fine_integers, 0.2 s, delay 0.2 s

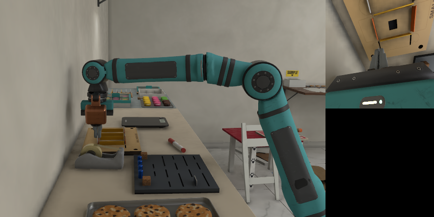R 706 -444 65, 0 0 -100, -95 31 0, 2. Base. Camera 999 682 404, -43 -88 -20, -90 43 3
70622,-44406,6495,-18439,25373,5,174,0,0,0

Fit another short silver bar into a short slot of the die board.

70565,-44357,5431,-18547,25292,25,0,-6,19,0
